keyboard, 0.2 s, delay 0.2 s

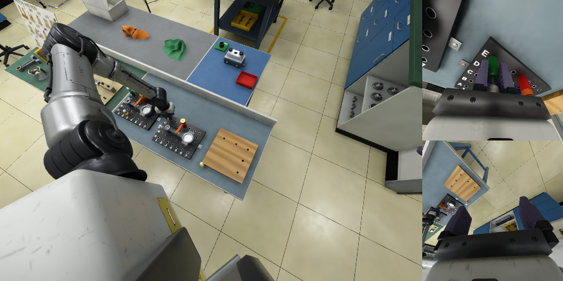R 411 229 35, 0 100 0, 54 0 -84, 94. L -258 749 453, 0 100 0, 100 0 1, 19. Base. Head 57 69. Camera 794, 0 93 36, 100 0 0

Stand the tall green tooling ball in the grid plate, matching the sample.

L> x19
